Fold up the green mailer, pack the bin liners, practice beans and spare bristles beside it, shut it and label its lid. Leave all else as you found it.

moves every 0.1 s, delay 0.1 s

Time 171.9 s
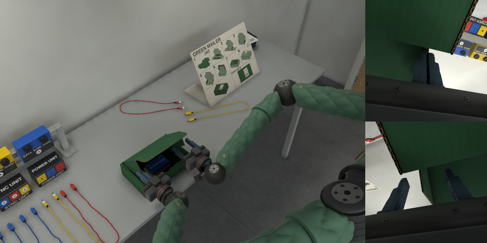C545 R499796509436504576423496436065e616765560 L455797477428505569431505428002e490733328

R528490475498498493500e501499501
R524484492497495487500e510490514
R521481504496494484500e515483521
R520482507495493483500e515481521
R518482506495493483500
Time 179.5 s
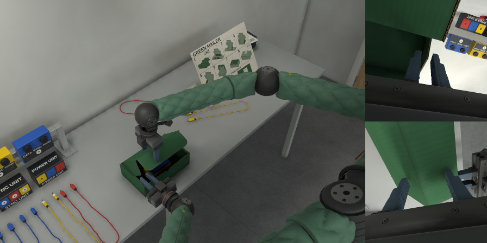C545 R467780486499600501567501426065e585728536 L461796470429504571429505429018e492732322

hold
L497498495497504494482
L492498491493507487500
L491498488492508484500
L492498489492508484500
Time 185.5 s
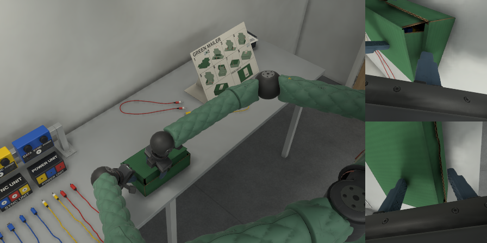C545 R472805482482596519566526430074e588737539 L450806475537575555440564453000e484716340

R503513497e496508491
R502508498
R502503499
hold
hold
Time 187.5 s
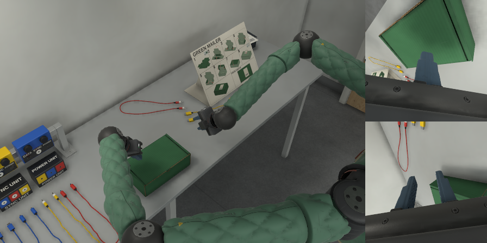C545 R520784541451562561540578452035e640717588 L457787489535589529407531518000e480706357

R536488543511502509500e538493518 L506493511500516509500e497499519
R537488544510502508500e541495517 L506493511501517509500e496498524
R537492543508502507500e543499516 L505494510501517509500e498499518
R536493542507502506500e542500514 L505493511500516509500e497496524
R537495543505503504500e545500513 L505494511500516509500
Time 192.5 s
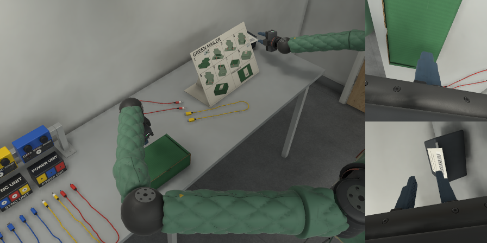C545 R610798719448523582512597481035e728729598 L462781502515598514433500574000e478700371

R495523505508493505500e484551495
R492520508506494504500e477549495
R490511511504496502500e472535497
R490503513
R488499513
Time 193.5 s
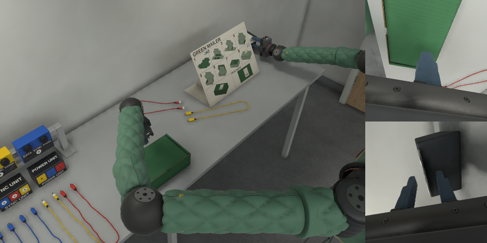C545 R603806728441514579508599489035e716749597 L462781502515598514433500574000e478699371

hold
hold
L500499498
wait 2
R500495497500500500465
R501493497
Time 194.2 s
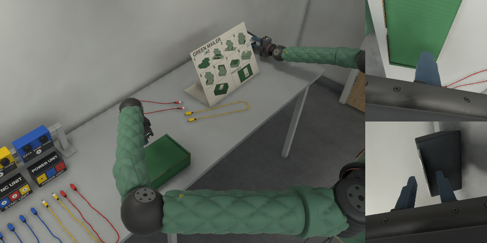C545 R603806728441514579508599489035e716749597 L462781502515598514433500574000e478700371

R504486493
R508479487
R515472477
R523468467e536473499
R528468461500500500500
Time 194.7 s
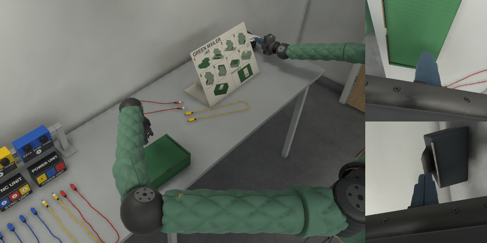C545 R609796719441514580508599489000e730739597 L462781502515598514433500574000e478700371

R527471457
R523479455499502499500
R520485452498503499500e531482491
R518488449498503499500e528485491
R518489448498503498500e526490490
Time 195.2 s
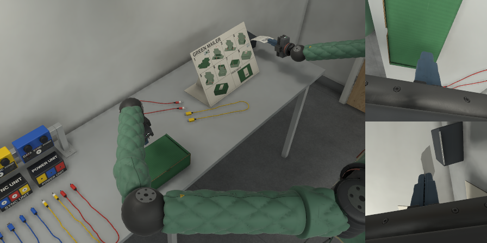C545 R622786694445517582509599486000e754726590 L462781502515598514433500574000e478700371

R513490447498503498500e521493491
R507490445499503499500e515495493
R497494445499502499500e504499498
R486496447e496501502
R475497450e487502507
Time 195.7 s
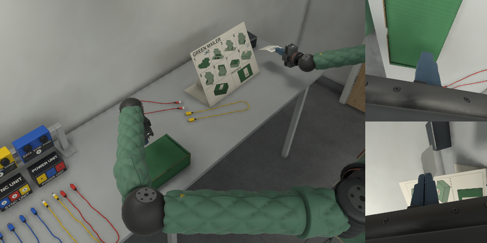C545 R623783666449521584511598483000e764723586 L462781501515598514433500574000e478700372

R469498453500499500500e477504511
R465498453500498500500e471506513
R465498455500498501500e470507513
R465499455501498501500e467506514
R466499456501498500500e463506514
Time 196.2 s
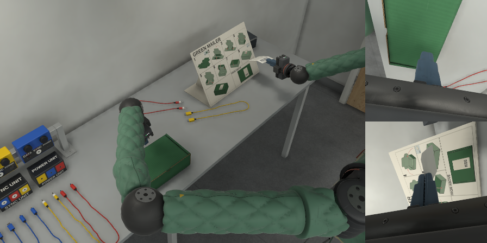C545 R605783642447520582511598483000e753725591 L462781502515598514433500574000e478700372

R464499455500498500500e461507514
R465499456500498500500e458508513
R465500455501498500500e457511512
R465499455501498501500e455511511
R466499457500498501500e454511509
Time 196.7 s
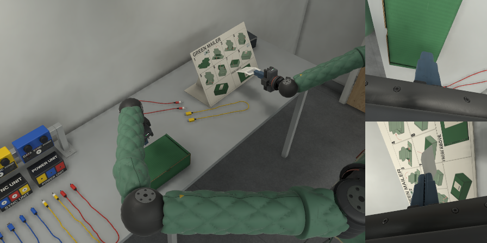C545 R586784618444519580511598484000e734729597 L461781502515598514433500574000e478700372

R465499455e452510509
R466499456500498500500e450509507
R466500456501498500500e448511505
R466500456501498500500e448512503
R466500455500498501500e445513500
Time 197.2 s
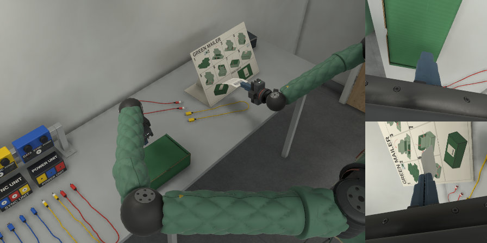C545 R565784592441519578512598485000e709734600 L461782501515598514433500574000e478700372

R466499456500498501500e446513498
R466499456e445513496
R466499456500498500500e445514493
R466499455e445514491
R467500457501498500500e447512489
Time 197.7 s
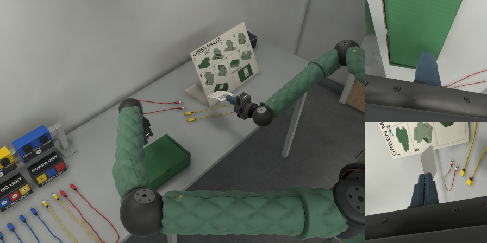C545 R547784571439518577511598486000e681741598 L461782501515598514433500574000e478700371

R466500457501498501500e446512486
R467500458500498501500e448512484
R466501458e448512482
R465501458500499500500e448513479
R465501459500499500500e450514476
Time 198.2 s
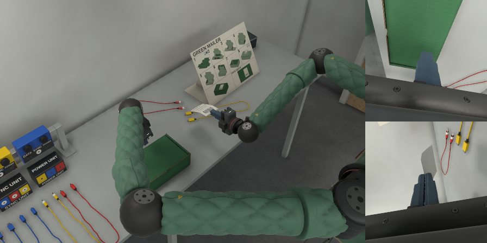C545 R527786547436518575511598487000e652746589 L461782501515598514433500574000e478700371

R465502459500498500500e452513474
R464502460e452511472
R463504459e452512469
R463504460500499500500e455512468
R463504460e457512466
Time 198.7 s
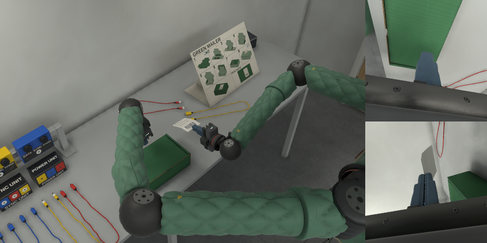C545 R505788524435518574512598487000e627752574 L461782501515598514433500574000e478699372

R464504461500499500500e459511465
R463503460e459510462
R463503460500499501500e462510461
R464503460e465510460
R467503463500498500500e468508461
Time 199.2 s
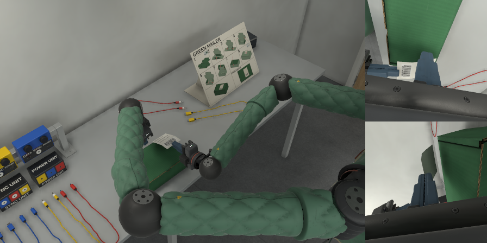C545 R484791502434517573511599487000e606756555 L461782501515598514433500574000e478699372

R480501477e480504475
hold
hold
hold
hold
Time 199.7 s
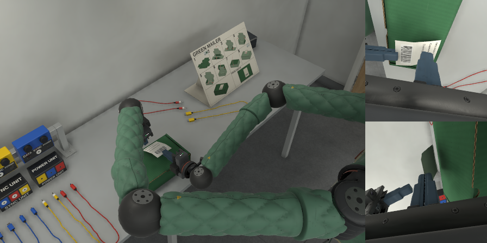C545 R480792499433517572512598487000e601757549 L461781501515598514433500574000e478699372

hold
hold
R502498501
hold
hold
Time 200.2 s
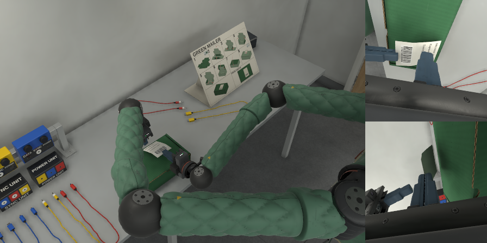C545 R480792499433517572512598487000e602757550 L461782501515598514433500574000e478699372

hold
R502498499
R503503497 L503504503498500502500
R506513494 L507514510496500505500
R508518494 L510522516494500506500
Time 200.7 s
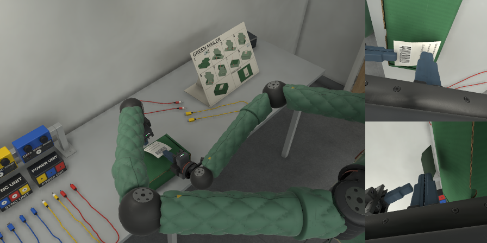C545 R481794497433517572512598487000e602758549 L462785503512599512433500574000e478699376

R506516497 L511525517493500507500
R504511498 L510524516494500507500e499505539
R503508497 L509523513495500506500e500505535
R503505497 L507521509496499505500e501506530
L504519505
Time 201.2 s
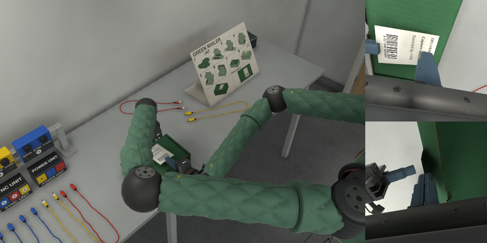C545 R483802496433517572512598487000e602763547 L467800511501600501432500574000e478700391

L502517503499500501500
L502517500
L502513500
hold
hold
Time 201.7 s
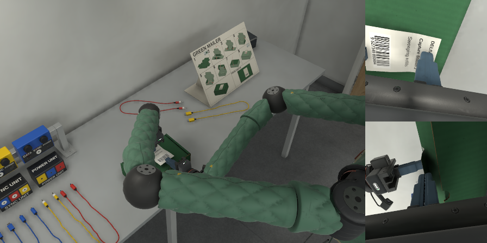C545 R483801496433517572512598487000e602763547 L467806512500600500432500574000e478703394

hold
R502497499500500500513
R502495499
R502495499
R502495499
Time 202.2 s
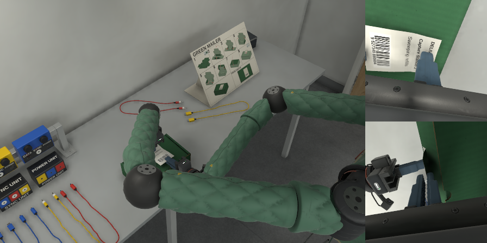C545 R483800496433517572512598487013e602763548 L467806512500600500432501574000e478703394

Re497497497
R502497499 L502502500
R509496493
R518494485
R528487483
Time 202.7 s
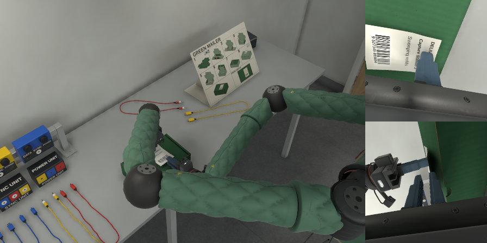C545 R486799493433517572512598487013e602762547 L467806512500600500432500574000e478703394

R536481485e505498507 L502501500
R541478489e507495511 L504495498
R543476490e508496511 L507489495
R545475490e508496511 L515489486
R542476490e507496509 L521495478
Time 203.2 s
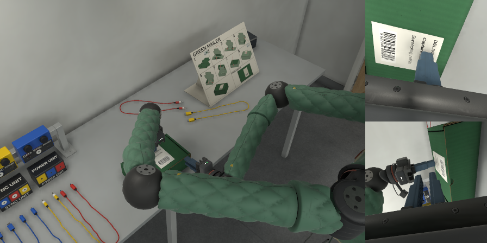C545 R508788486433518572512598487013e606759554 L470803509500600500432500574000e478701390

R526485493e504499504 L516505483
R510493498 L506511494
R502499501500501500500 L501509500
L501502501
R501499500 L503494498
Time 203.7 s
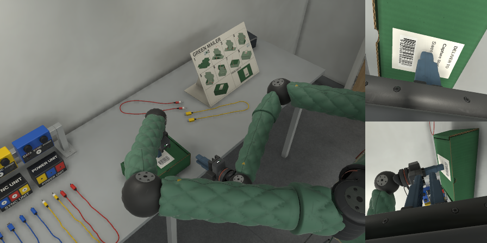C545 R514785484433518572512598487013e608759555 L474806505500600500432500574000e477702387

L506488494
L515489486
L522495479e500500486
L516505484e500502495
L506510495
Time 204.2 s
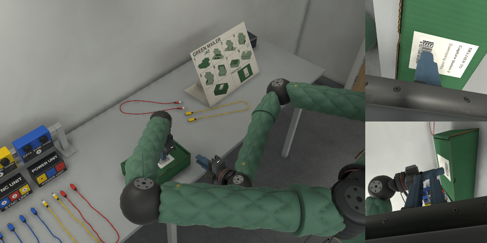C545 R514784484433517572512598487013e607759555 L480804498500600500432500574000e478701380

L501508500
L500501501
L501495500
L501490500
L501490500
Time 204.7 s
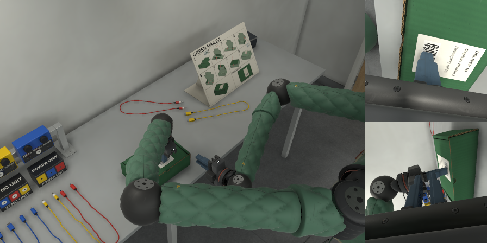C545 R514785484433518572512598487013e607759555 L480805498500600500432500574000e478701380

hold
hold
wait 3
L502498500
L503498501
hold
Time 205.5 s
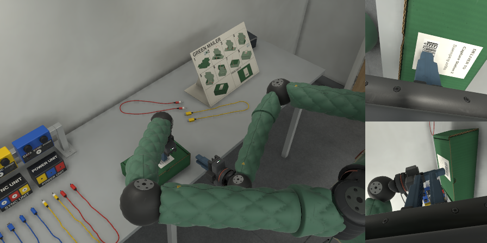C545 R514785484433518572512598487013e607759555 L480804498500600500432500574000e478701380

hold
hold
R501499500500500500540 L499479497500500500540
R501498500500500500540 L495461493501500500540e502488489
R502498499500500500540 L488460484502500499540
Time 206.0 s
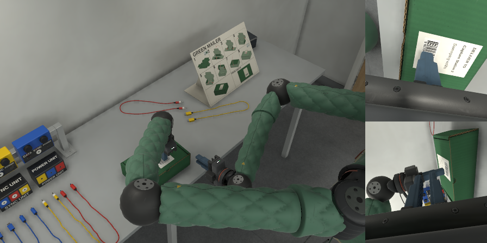C545 R514785484433518572512598487013e607759555 L479798497500600500432500574000e478697377

R502498499500500501540 L481469475502500498540
R501499500500500501535 L476476470503500497540
R501499500500500500500 L474478469503500496534e504504468
L473478469503500497500e505502469
L475478470502500497500e505504473
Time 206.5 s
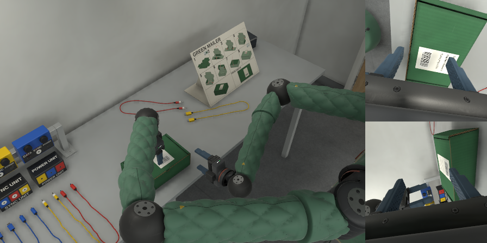C545 R514785484433517572512598487080e608759555 L467783483506600506432500574080e481697356

L475478469502500497500e505507474
L476480471503500497500e505506478
L486487482
L495494494
hold
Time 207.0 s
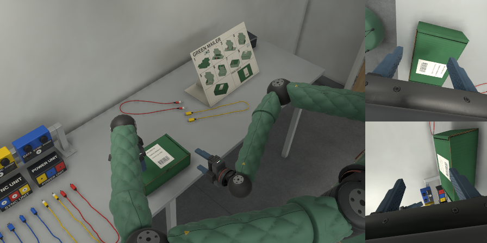C545 R514785484433517572512598487080e608759555 L455775470510599510432500574080e483698345

L502499501
hold
hold
L502498499
R502498499 L502498499
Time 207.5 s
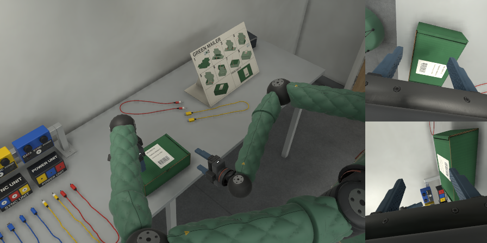C545 R514785484433517572512598487080e608759555 L455775470510599509432500574080e484698344

hold
L502498500
hold
hold
hold
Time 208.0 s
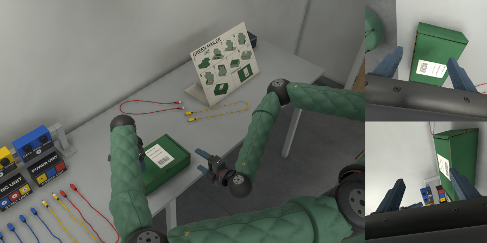C545 R514785484433517572512598487080e608759555 L456775470510599509432500574080e484698344

hold
hold
hold
hold
hold
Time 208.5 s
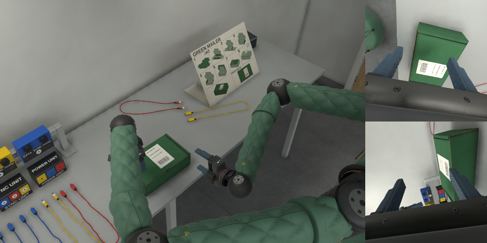C545 R514785484433517572512598487080e608759555 L455775470510599509432500574080e484698344

done
